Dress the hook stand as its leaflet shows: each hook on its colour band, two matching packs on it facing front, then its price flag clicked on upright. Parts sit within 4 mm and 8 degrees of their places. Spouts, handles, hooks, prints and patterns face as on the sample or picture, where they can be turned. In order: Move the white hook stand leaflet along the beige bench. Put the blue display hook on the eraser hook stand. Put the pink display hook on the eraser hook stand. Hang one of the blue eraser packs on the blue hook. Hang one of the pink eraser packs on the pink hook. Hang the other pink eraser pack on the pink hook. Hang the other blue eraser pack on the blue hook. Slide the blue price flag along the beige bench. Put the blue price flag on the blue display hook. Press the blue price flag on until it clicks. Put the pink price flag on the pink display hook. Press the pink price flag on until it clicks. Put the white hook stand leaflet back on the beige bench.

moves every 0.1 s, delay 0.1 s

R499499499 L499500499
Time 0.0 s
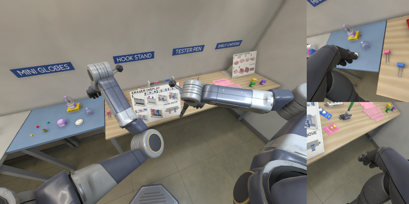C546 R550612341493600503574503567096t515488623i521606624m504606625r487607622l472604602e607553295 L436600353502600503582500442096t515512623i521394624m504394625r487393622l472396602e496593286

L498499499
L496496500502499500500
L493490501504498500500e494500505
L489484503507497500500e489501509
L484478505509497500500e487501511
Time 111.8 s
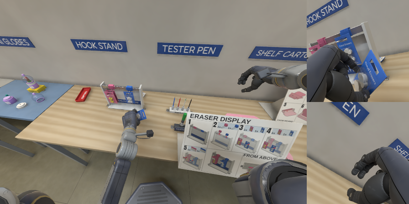C546 R604572342505594533517467593026t516526624i523567626m507567625r490540566l479539559e626568237 L477627343516572568534560428025t515481625i514427626m507455563r490457556l478458551e455636220

L487497501502488486500
L487497502502488486500
L487497502502488486500
L487496502502488486500
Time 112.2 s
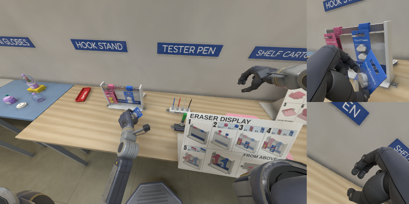C546 R604572342505594533517467593026t516526624i523567626m507567625r490540566l479539559e626568237 L472626345518566573558552438025t515481625i514427626m507455563r490457556l478458551e458635220

L487496502502488486500
L488496503502488486500
L489495504502489486500e489505518
L488495503501489486500e495503517
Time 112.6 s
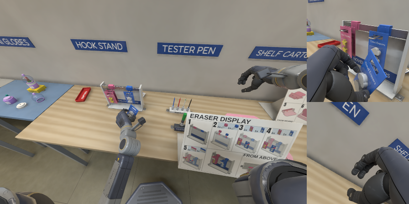C546 R604571342505594533517467593026t516526624i523567626m507567625r490540566l479539559e626568237 L467624347518560578580537453025t515481625i514427626m507455563r490457556l478458551e456637226

L489495503501488486500e517499510
L491494505502488486500
L492492506502488486500
L492492507502489487500
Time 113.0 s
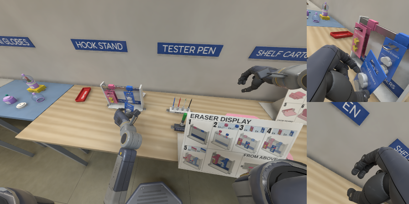C546 R604571342505594533517467593026t516526624i523567626m507567625r490540566l479539559e626568237 L462621350516555582593519470025t515481625i514427626m507455563r490457556l478458551e470634229

L493493509502490488500
L495495509501490489500
L497496510501492491500
L499497510501495494500
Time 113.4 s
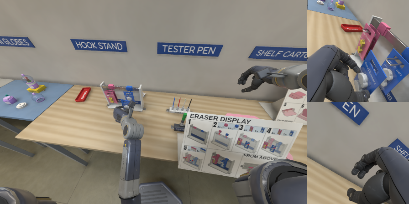C546 R604571342505594533517467593026t516526624i523567626m507567625r490540566l479539559e626568237 L460619354512551585599503484025t515481625i514427626m507455563r490457556l478458551e485628235

L499498506501498497500
hold
hold
hold
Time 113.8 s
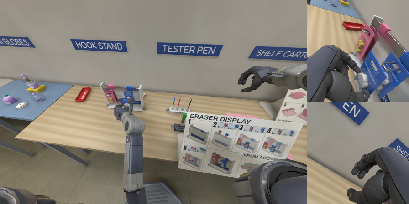C546 R604571341505594533517467593026t516526624i523567626m507567625r490540566l479539559e626567237 L460619356512550586599501486025t515481625i514427626m507455563r490457556l478458551e487627237

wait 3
L499500499
hold
hold
L500500505500499500500
L501500512499499500500
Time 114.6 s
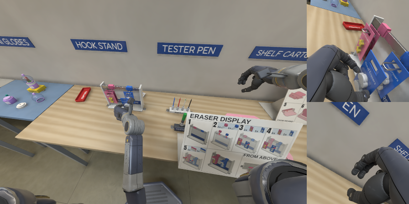C546 R604571342505594533517467593026t516526624i523567626m507567625r490540566l479539559e626567237 L460619356512550586599501486025t515481625i514427626m507455563r490457556l478458551e488626238

L501499513499499500500
L501499512
L500499511
L500498510
